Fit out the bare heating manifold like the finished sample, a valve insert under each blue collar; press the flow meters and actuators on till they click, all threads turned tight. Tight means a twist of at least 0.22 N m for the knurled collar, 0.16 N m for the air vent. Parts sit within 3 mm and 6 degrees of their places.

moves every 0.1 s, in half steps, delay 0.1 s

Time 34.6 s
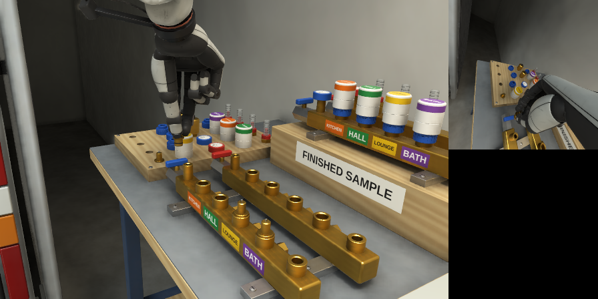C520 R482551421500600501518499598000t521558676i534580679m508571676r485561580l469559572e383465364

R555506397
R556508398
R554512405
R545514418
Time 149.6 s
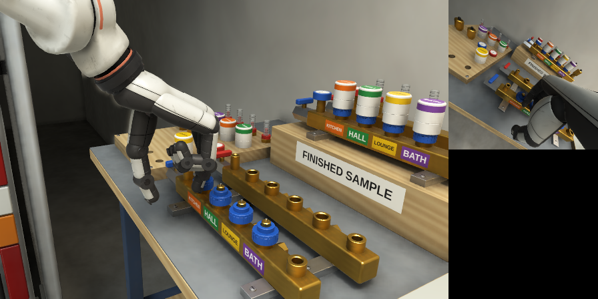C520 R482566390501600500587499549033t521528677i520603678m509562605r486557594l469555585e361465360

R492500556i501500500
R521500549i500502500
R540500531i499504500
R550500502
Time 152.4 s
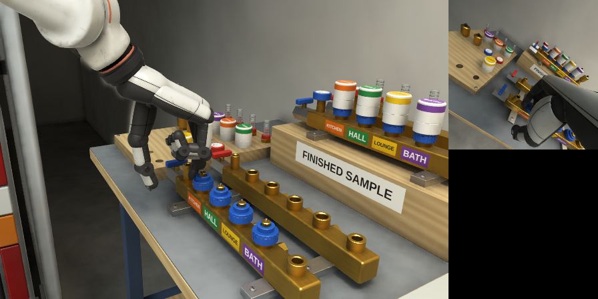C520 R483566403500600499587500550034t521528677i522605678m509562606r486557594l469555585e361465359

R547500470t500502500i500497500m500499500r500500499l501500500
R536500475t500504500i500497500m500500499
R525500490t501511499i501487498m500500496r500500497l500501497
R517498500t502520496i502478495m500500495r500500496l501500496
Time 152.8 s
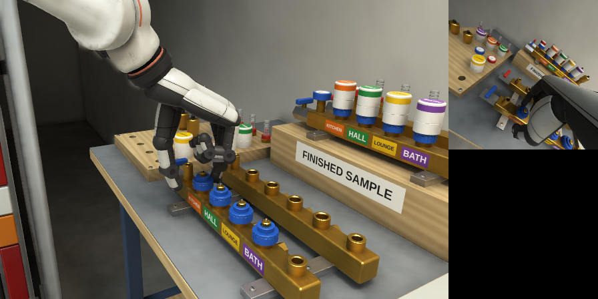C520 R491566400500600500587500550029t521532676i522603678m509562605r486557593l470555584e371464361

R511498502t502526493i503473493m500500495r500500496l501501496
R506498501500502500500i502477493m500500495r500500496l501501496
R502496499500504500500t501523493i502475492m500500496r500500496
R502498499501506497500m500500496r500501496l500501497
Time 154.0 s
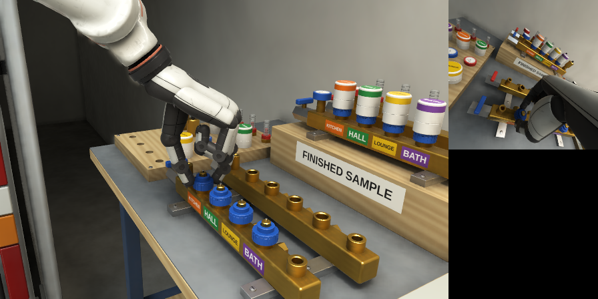C520 R493566401499600500598500520013t519543675i523592677m509564589r486560580l469559572e371464361

R499500496499538498500
R499500496497538499500t508526492i503476492
R499500496498538501500
R498500494498540501500
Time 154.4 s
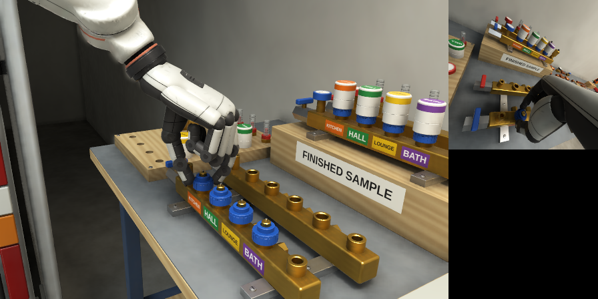C520 R493566402500600501600500493013t518543675i523592677m509564589r486561580l469559572e371464361

R498500494498538501500
R498502494498530501500
R498502497498520501500t511526491i502477492
R498500497498516501500
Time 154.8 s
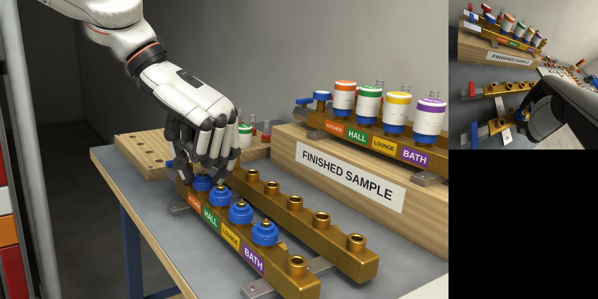C520 R494566401501600501596500470014t516543675i523591677m509564589r486561580l469559572e374464362

R499500498498514501500
R499498498500494500500t512527491
hold
hold
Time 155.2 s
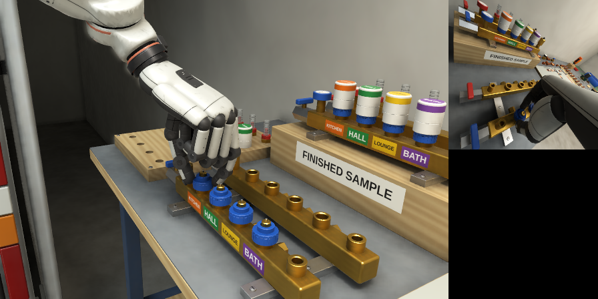C520 R494566401501600501595499470014t518543675i523591677m509564589r486561580l469559572e375464362

Rt512527491
hold
Rt506514496i501489497
Rt499500500i500499500
Rt500499500i500501500
Rt501499500i500501500
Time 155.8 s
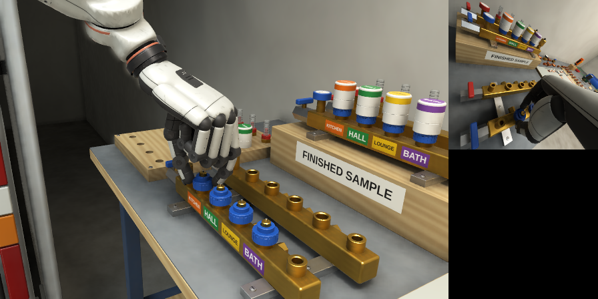C520 R494566401501600501596500470016t517541675i523593677m509564589r486561580l469559572e374464362

Rt501498500i500502500
Rt501498500i500502500
Rt501497500i500503500
R500500500t500498500
Rt501496500i499502500m500498506r500500504l500499502
Rt502496501m500497510r500497508l501497508
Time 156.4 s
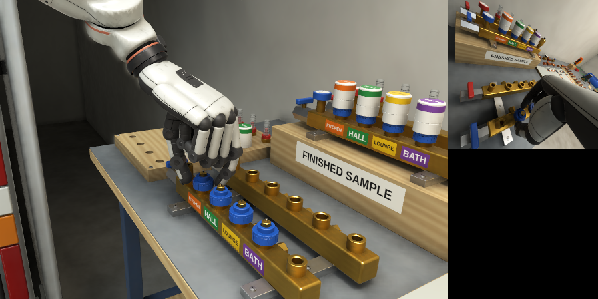C520 R494566401501600501595500470022t518537675i522597677m509563591r486561581l469559573e374464362

R499490498t503496501i499502501m500498511r500498505l501498505
R500474500498500501500m500500504r500497507l502497505
R498460508498498501500m500501506r500498508l501499506
R497456524500492500500t501500500m500500503
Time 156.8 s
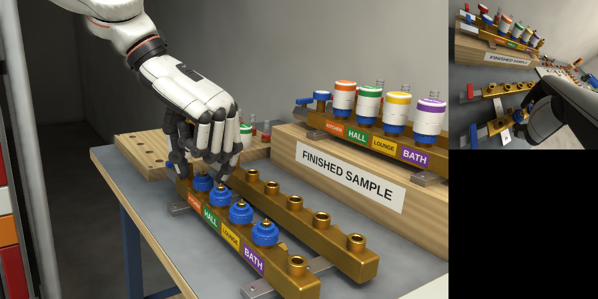C520 R494562401500600500595500470026t521533676i521600678m509561600r486558589l470555580e374464362

R491460547500484500500m500500503l500500502
R488468574501476502500m500501502l500500501
R486476592501472502500
R484484601500470500500
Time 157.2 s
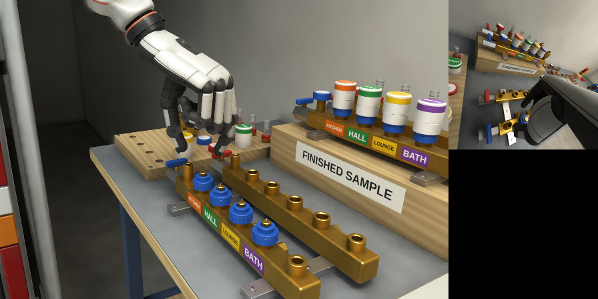C520 R491554416500600500599500485027t521533676i522600678m509562605r486557594l469555584e373464362

R484490603500468500500
R484494603503468501500
R485498605503468501500
R485498605503468501500
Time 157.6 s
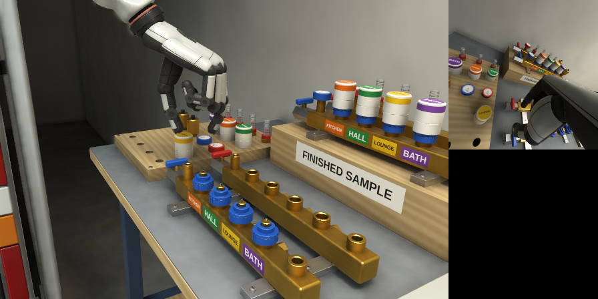C520 R488552438500600499600500509027t521533676i522600678m509562605r486557594l469555584e378464366

R484500603503470501500
R484498603503470501500
R484500603503468501500
R484500603504468502500
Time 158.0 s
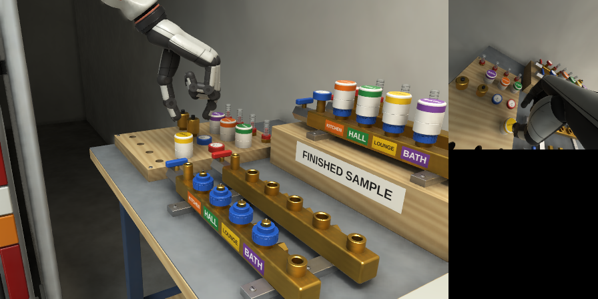C520 R484552458500600498596500528027t521533676i522600678m509562605r486557594l469555584e383465372

R484500603506468501500
R485500602504468499500
R483502602504468499500
R484504601503470501500
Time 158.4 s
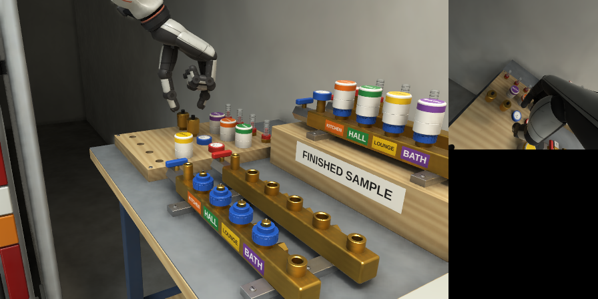C520 R481552481500600499586501550027t521533676i522600678m509562605r486557594l469555584e389468381

R486508592503472501500
R488510581504476499500
R490510560504482499500
R493512539504488502500
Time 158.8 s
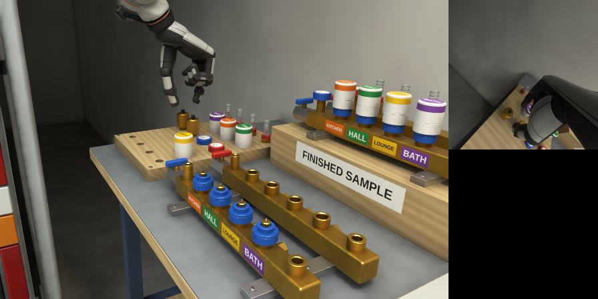C520 R478554500500600499575501566027t521533676i522600678m509562605r486557594l469555584e395472392

R498512521503492501500
R500506507
hold
hold
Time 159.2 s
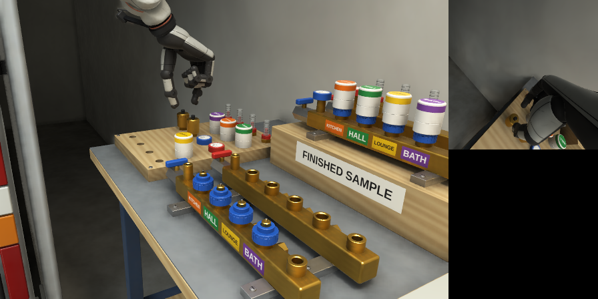C520 R477556504500600499572500570027t521533676i522600678m509562605r486557594l469555584e397474395

hold
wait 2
R502498496
hold
hold
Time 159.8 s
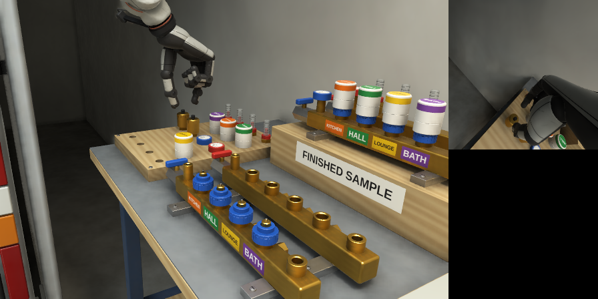C520 R477556504500600500572500570027t521533676i522600678m509562605r486557594l469555584e397474395

hold
R492510496
R487524495500498500500
R489534495
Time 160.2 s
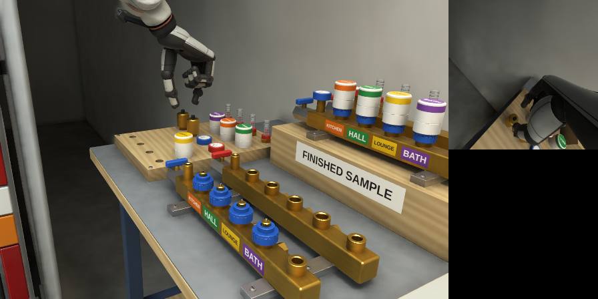C520 R477557504500600500572500570027t521533676i522600678m509562605r486557594l469555584e397474395

R498534497
R501528497
R501518497
R499508498
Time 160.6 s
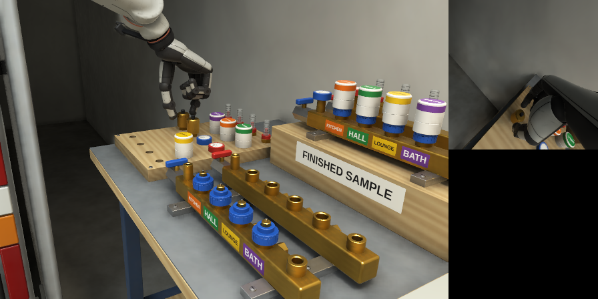C520 R476565504500600500571500570027t521533676i522600678m509562605r486557594l469555584e398475396

hold
hold
Rt500502501i500497500
Rt500504501i500494500
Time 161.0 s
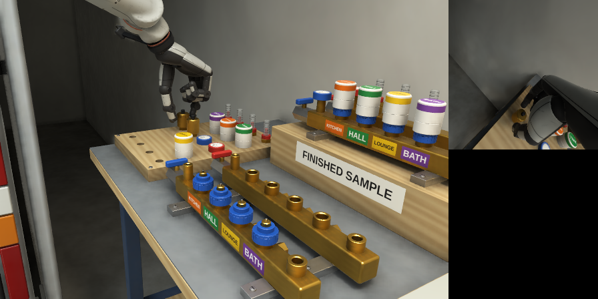C520 R475566504500600500571500570026t521533676i522600678m509562605r486557594l469555584e398475396

Rt500505500i500494500
Rt500506500i500494500
Rt500506500i500494500
Rt500505500i500494500
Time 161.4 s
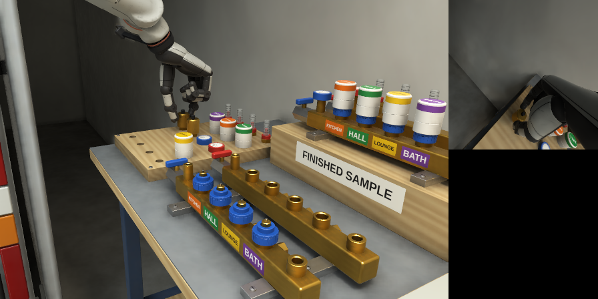C520 R475566504500600500571500570017t522539677i522593678m509562605r486557594l469555584e398475396

Rt499500500i500494500
Rt500506498i500494498m500500499r500500499
Rt501512497i502490497m500500495r500500496l501501497
Rt502518495i503486495l501501496
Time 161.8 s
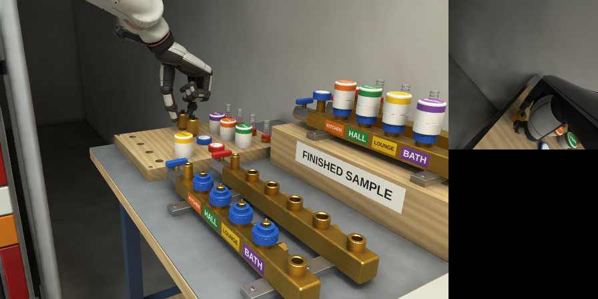C520 R475566504500600500571500570014t521540677i522589678m509562605r486557594l470555584e398475396

Ri502486496m500500495r500500496
Ri502485496m500500496r500500496l501501496
Rm500500496r500500496
Ri502484495m500500496r500501496l501501497
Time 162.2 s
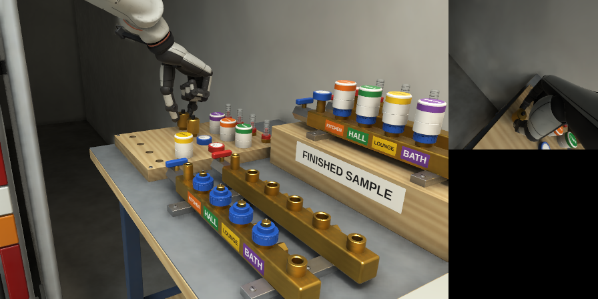C520 R475566504500600500571500570012t522542676i522589678m509563598r486557588l470557579e398475396

Rm500500496r500501496l500501497
R501496497m500500496r500501496l500501497
R501482497m500500496r499501496l500501497
R499466496m500500496r499501497l500501497
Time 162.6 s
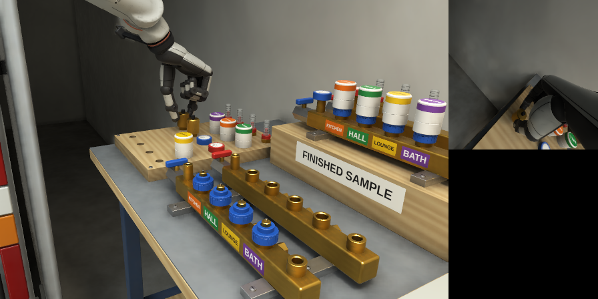C520 R476566504500600499571500570013t522542676i522589678m510563593r486558583l470558575e398475396

R502444492502498499500
R506430484502494499500m499501498r500502498l500501499
R517426464501492502500
R526438443499492503500
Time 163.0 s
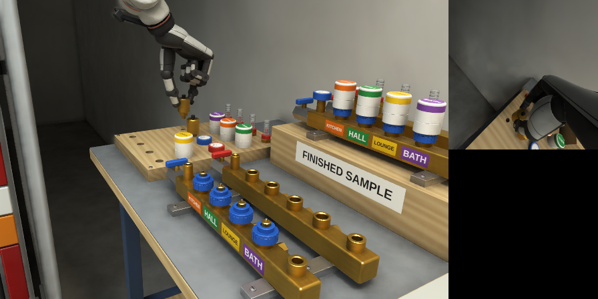C520 R476554502501600500569499572013t522542676i522589678m509563589r486560580l469560572e396473393

R538458421501492502500
R542478406500490500500
R546492398500490500500
R547496399498490501500
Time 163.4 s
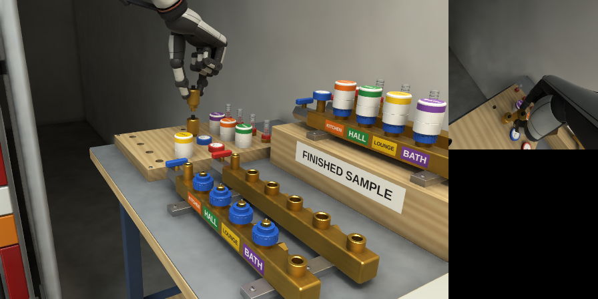C520 R486546482501600501563499577013t522542676i522589678m509564589r486560580l469560572e394469382

R547498399498490501500
R546498398498490501500
R545498399500492500500
R546498401500492500500
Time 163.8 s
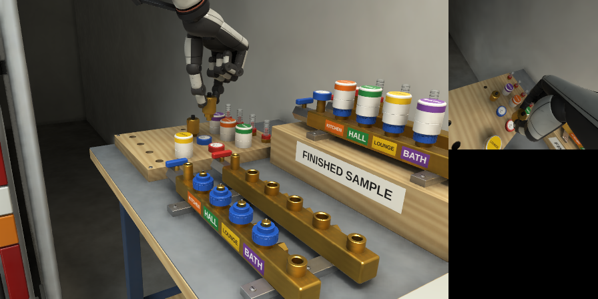C520 R497546460500600501558499582013t522542676i522589678m509564589r486560580l469560572e395468375

R547498399498490501500
R547498399498490501500
R546498401498490501500
R545498399498490501500
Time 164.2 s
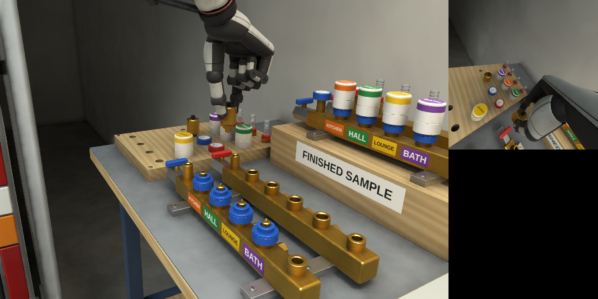C520 R507546439500600501552499586013t522542676i522589678m509564589r486560580l469560572e399468371

R546500401498490501500
R546498401500490500500
R546498401499492498500
R544498402498492501500
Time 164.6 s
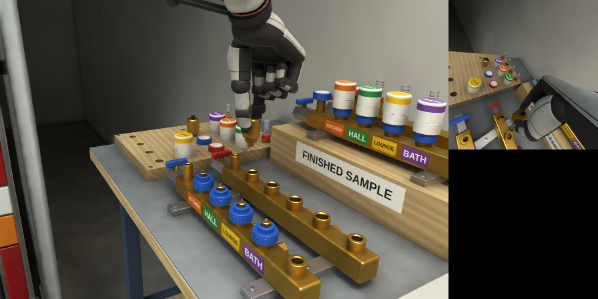C520 R516546420500600501546499589013t522542676i522589678m509564589r486560580l469560572e404470368

R544500402498490501500
R547500399498490501500
R546498401498490501500
R546498401498492501500
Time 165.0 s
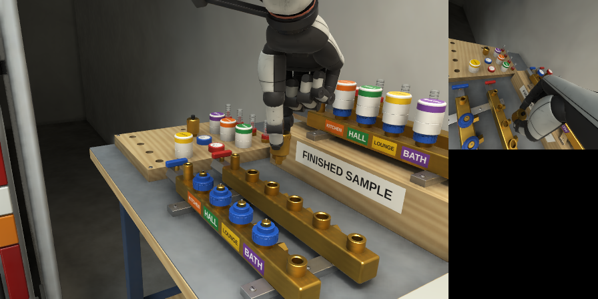C520 R527546399500600501539499592013t522542676i522589678m509564589r486560580l469560572e414474363

R546500401499492498500
R544500402499490498500
R542500403498490501500
R542504406498492501500
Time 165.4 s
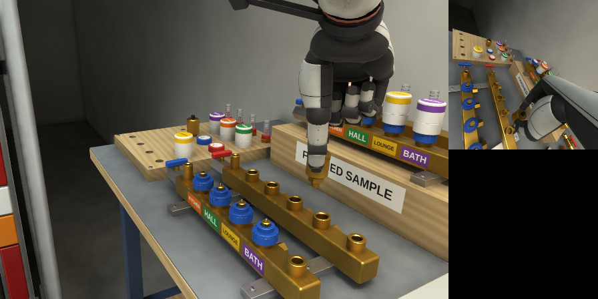C520 R538547375500600501531499595013t522542676i522589678m509564589r486560580l469560572e430485354

R538514418500492500500
R529522436500494500500
R519528460498496501500
R506526481497498499500
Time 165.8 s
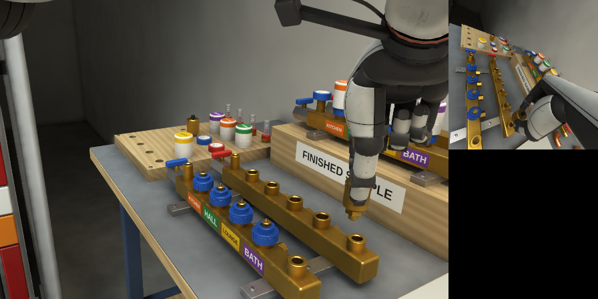C520 R545550361500600501527499596013t522542676i522589678m509564589r486560580l469560572e440496348

R499516496
hold
hold
hold
hold
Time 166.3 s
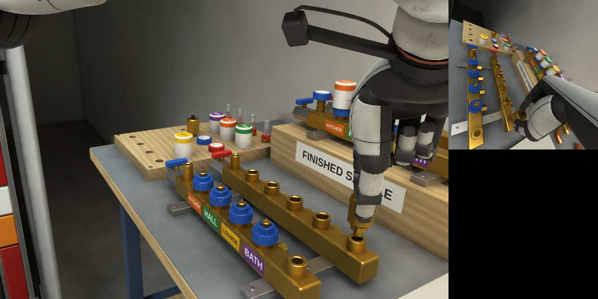C520 R546554359500600500527500596013t522542676i522589678m509564589r486560580l469560572e441498347

hold
R495496503
hold
hold
hold
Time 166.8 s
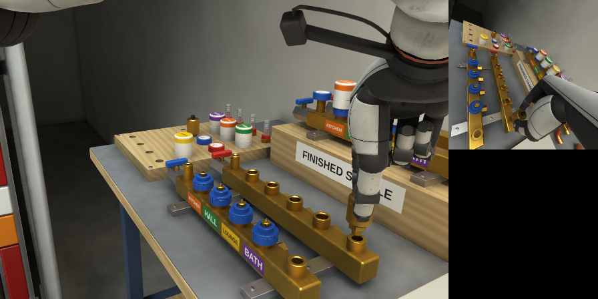C520 R545554360500600500527500596013t522542676i522589678m509564589r486560580l469560572e441497347

R498502501
R498508501
R498512501
R498508501500504500500
R497502499500526500500
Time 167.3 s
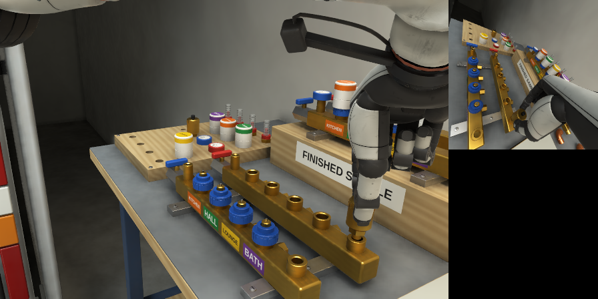C520 R546556360500600500527500596013t522542676i522589678m509564589r486560580l469560572e441497347

R497498499500550500500
R497500499499564498500
R497500499499568498500
R497498499499570498500
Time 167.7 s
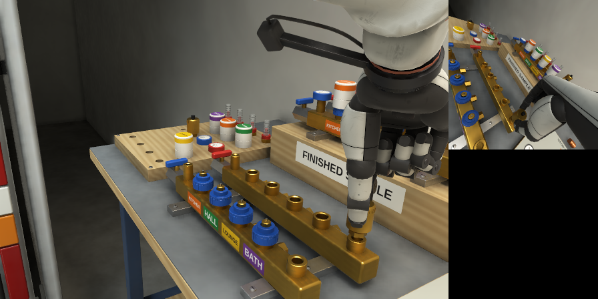C520 R546556360499600501555500584013t521542676i522588678m509564589r486560580l469560572e432487349

R497498499498570497500
R496498501498566497500
R496498501498560497500
R497500499497548499500
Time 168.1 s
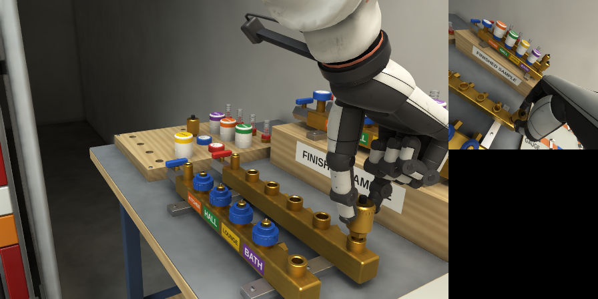C520 R546556360499600501589500546013t520542676i522589678m509564589r486560580l469560572e418477354

R496498501497526499500
hold
hold
Rt503513497i502486496r499501499
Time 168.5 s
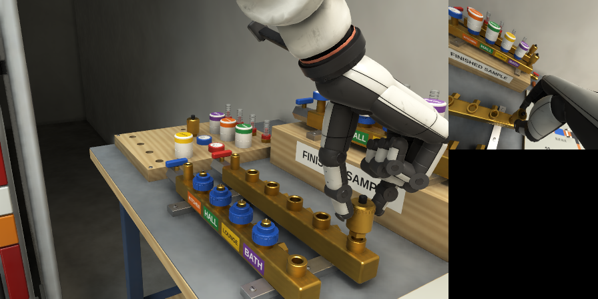C520 R546556360500600501597500525013t520542676i522589678m509564589r486560580l469560572e414474357

R494498499t501505499i501494499r500501500
R486496497t500499500i500501500r500499500
R478494493r500499500
R469494473t500497500i500499499
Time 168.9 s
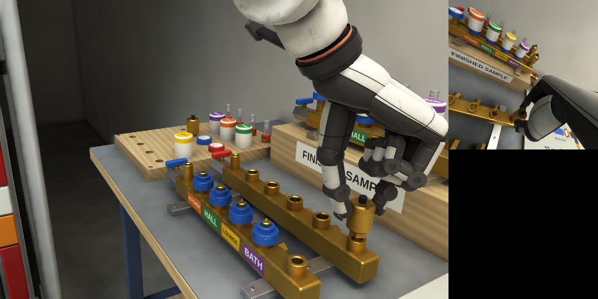C520 R544556360500600501597500525017t521542676i521596679m509564589r486560580l469560572e412473357

R462494456t500496500i500496499
R452496458t500495500i501493498m500500501r500500501l500500501
R448496480t500491500i502494497m500499507r500499502l500500504
R450498512t501489500i503499497m500497510r500498509l501497507
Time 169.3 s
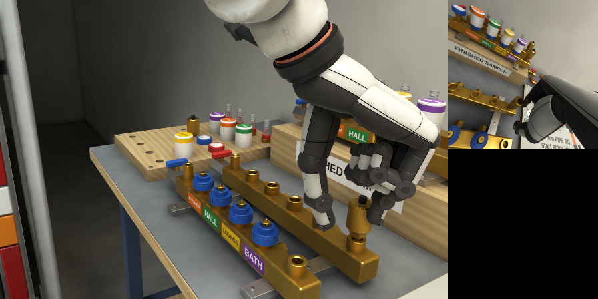C520 R536555352501600501597499525024t520535676i520599678m509563591r486559581l468560574e405470356

R461500534i502505499m500499510r500498507l501496508
R481500547t501496500i502506500m500500507
R503502551i501507501m500501505r500500503l500500502
R526502538i500507501r500500503l501500503
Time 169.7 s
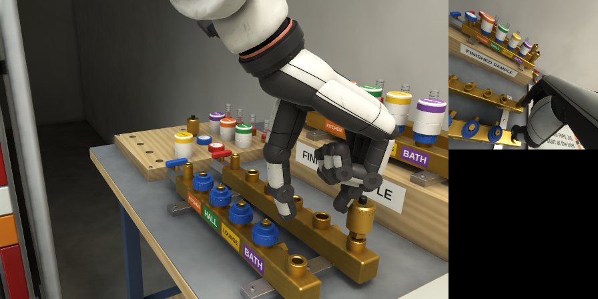C520 R532555360501600500597499525032t521528676i523600676m509562603r486557589l469556581e401468358

R541502518i499508501m500500503r500500503
R542500491i499507501r500500503
R535500469i498506501r500500503
R516498453l500500501
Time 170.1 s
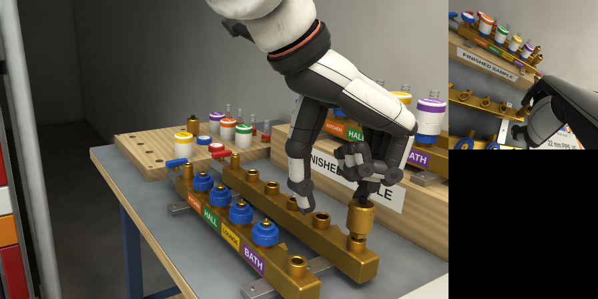C520 R539555362500600500597500526037t522527676i523609678m509562605r486557592l470556584e407471358

R495500447i498498500
R471498462i499495500
R456498482i499492500
R452498508i500491500
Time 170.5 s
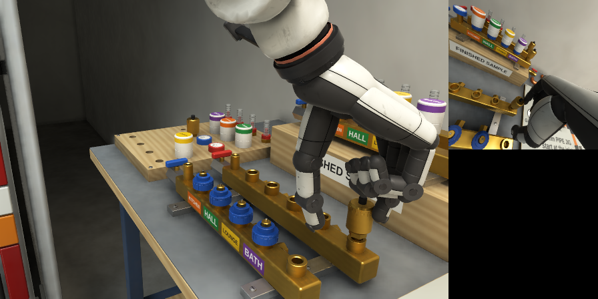C520 R538555352500600501597500525039t522527676i519614678m509562605r486557594l469556585e408471356

R458498531i502488500
R477500552i503490500
R500500560i502496500
R526502541
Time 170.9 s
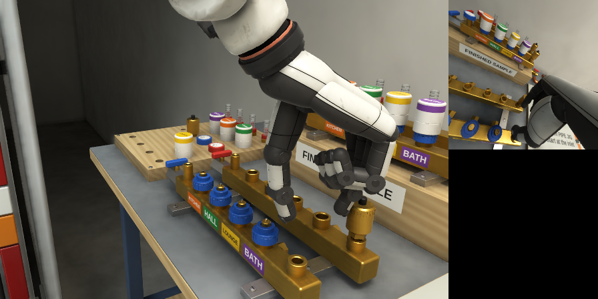C520 R532555360501600500597499525032t522527676i522599678m509562605r486557594l469556585e401468358

R541502518i500503500
R543500492i500505500
R536500468i499509501
R517498450i497510501
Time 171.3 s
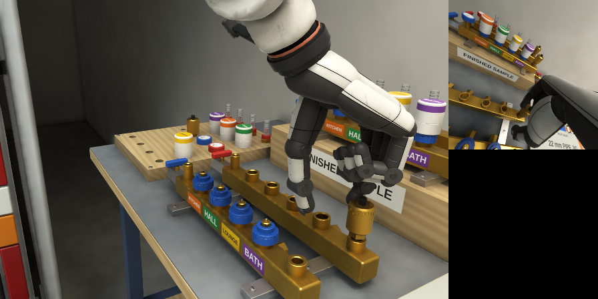C520 R540555362499600501596500526034t522527676i524603678m509562605r486557594l469556585e409472358

R495500440i497505500
R469500455i498497499
R455500480i499493499
R452498508i500491499
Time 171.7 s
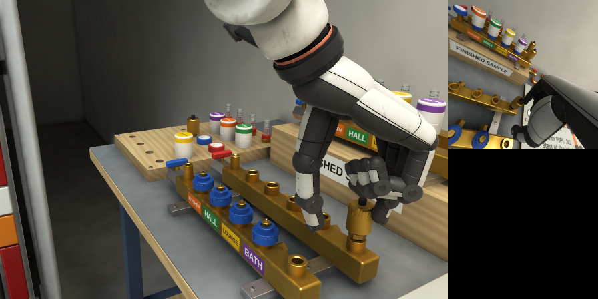C520 R537556352500600501597500525039t522527676i519614678m509562605r486557594l469556585e408471356

R458498531i502489500
R476498553i503489500
R500500560i502495500
R527502540i501501500
